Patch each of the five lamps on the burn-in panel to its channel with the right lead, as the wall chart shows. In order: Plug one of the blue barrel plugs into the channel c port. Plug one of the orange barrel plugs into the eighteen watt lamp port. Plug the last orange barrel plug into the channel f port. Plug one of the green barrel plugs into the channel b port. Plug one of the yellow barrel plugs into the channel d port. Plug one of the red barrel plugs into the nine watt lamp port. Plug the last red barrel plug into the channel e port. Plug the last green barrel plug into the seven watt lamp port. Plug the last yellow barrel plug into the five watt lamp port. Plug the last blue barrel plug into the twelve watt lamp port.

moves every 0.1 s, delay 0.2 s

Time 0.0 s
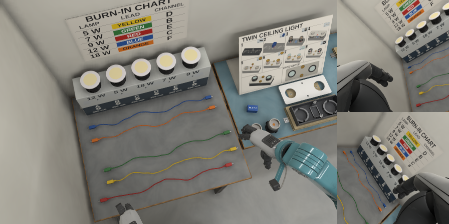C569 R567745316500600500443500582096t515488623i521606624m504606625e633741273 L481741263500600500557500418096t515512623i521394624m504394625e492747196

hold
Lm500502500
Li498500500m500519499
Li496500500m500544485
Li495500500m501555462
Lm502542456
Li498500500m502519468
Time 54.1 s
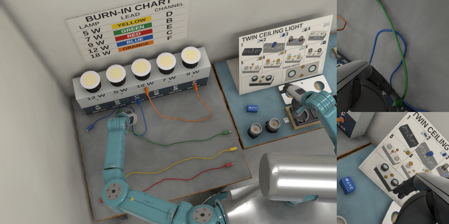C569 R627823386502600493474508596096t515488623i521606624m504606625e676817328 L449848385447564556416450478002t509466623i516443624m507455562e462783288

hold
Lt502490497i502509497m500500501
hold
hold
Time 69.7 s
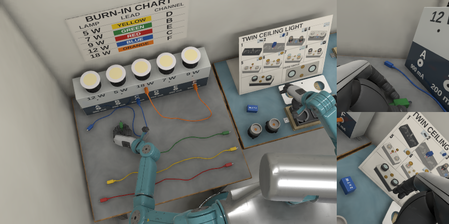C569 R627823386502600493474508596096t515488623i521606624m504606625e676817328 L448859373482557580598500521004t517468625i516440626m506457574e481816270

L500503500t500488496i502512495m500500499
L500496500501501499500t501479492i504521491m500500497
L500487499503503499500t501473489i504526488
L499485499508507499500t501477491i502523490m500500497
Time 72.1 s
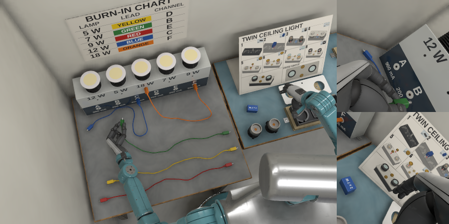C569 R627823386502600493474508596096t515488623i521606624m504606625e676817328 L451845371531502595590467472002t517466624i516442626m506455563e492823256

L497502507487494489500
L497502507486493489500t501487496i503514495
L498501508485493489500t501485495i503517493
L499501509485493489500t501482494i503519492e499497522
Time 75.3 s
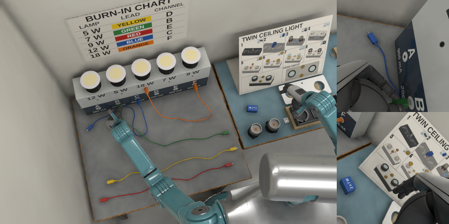C569 R627823386502600493474508596096t515488623i521606624m504606625e676817328 L446849390519543588568430520001t516466624i516443625m506455563e498819295

L501498509
L502498509
L502498509
L500498508
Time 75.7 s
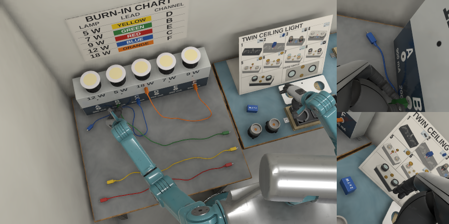C569 R627823386502600493474507596096t515488623i521606624m504606625e676817328 L446849391519544588568430521001t515465624i516443626m506455563e498818296

L499498508
L499499508
L501501505
L501500503
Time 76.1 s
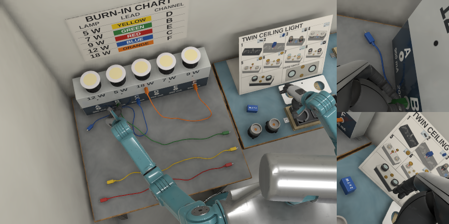C569 R627823386502600493474508596096t515488623i521606624m504606625e676817328 L445849392519544588568430520001t516465624i516442626m506455563e498818297

L501500501
hold
hold
L500500502t503482494i504520492
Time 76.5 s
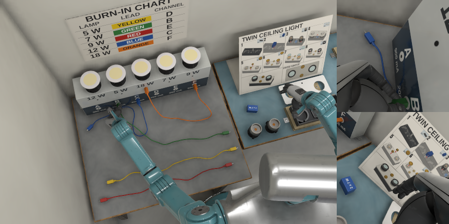C569 R627823386502600493474508596096t515488623i521606624m504606625e676817328 L446849392519543588568430520001t516465624i516443625m506455563e498818297

L500500503t501494498i501507498
Lt499500500i499499500
L499498501500500500500t499501500
L499494490499501500500t501502500i499498500
L497489479499502502500t501502500i499498500
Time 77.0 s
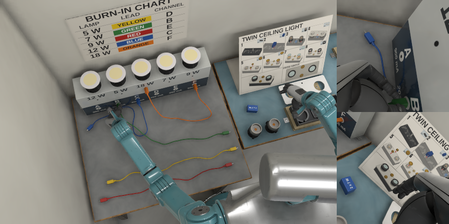C569 R627823386502600493474508596096t515488623i521606624m504606625e676817328 L445849392519543588568430520003t515467624i517441626m506455563e498818297

L497488476496506505500t500505500i498494499m500500502
L499490481492511509500t499509500i498490499m500499504
L500491485490513511500t499507500m500501505
L501491485490513511500i500495500m500502507
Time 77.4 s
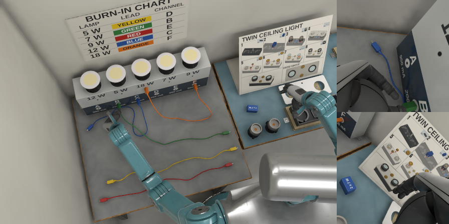C569 R627823386502600493474508596096t515488623i521606624m504606625e676817328 L444845384522548585573434519009t516470624i515437626m506455564e497820292

L502492484491514511500t500502500m500501505
L501494484491514511500e485497483
L500495484490513510500m500500502
L500496483490513510500m500500502
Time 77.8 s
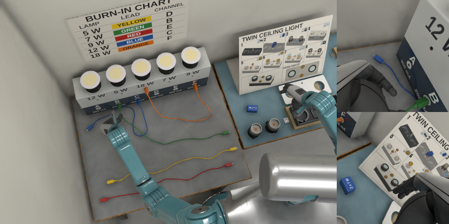C569 R627823386502600493474508596096t515488623i521606624m504606625e676817328 L445842377528564572586450511018t515476624i515430625m506456571e492819286

L499497483491513511500m500500502
L499499483491513511500m500500502
L499499484490513511500
L499500484490514511500
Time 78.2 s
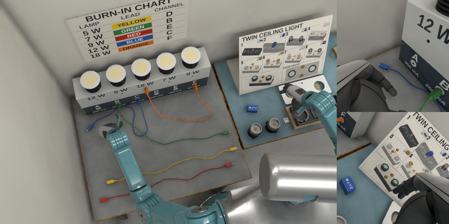C569 R627823386502600493474508596096t515488623i521606624m504606625e676817328 L445841370528577557594466500018t515476624i515430625m506456573e486818280

L499501484491513511500
L499501483491513511500
L498501483490513511500
L499502484490513510500
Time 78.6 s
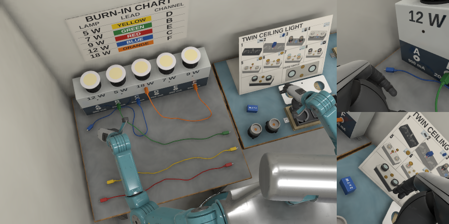C569 R627823386502600493474508596096t515488623i521606624m504606625e676817328 L444842362523589540597481485018t515476624i515430625m507456574e481816273

L499502484490513510500
L499501484491513511500
L499502484491513511500
L499502484490513511500
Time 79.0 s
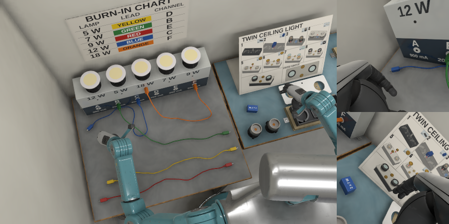C569 R627823386502600493474508596096t515488623i521606624m504606625e676817328 L443842354514596523594494468018t515476624i515430625m507456574e477813266

L499502483490513511500
L500502483491513511500
L500502483491513511500
L500502483490513511500
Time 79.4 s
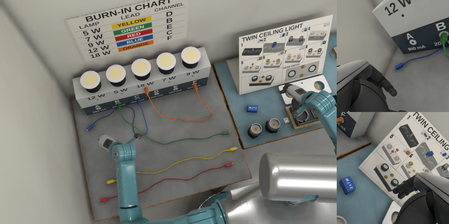C569 R627823386502600493474508596096t515488623i521606624m504606625e676817328 L442843346500600508587504450018t515476624i515430625m507456574e474810259

L500503483490513510500
L500503484490513510500e491484484
L500503483491513511500
L500503483491513511500
